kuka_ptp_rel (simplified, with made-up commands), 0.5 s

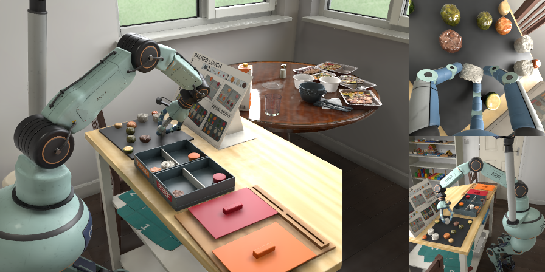R joints -38 47 74 31 68 -38, 324 456 38, -52 32 -79, 51 86 1, 39, tips 0 -39 147, 19 11 150, -19 11 149. Torso joints 205. Base. Camera 196 -1033 752, 18 88 -45, 98 -20 0

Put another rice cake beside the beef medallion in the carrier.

PTP_REL {A1 -0.08, A2 -0.85, A3 0.03, A4 -0.15, A5 0.67, A6 0.52}
GRIP(24.5)
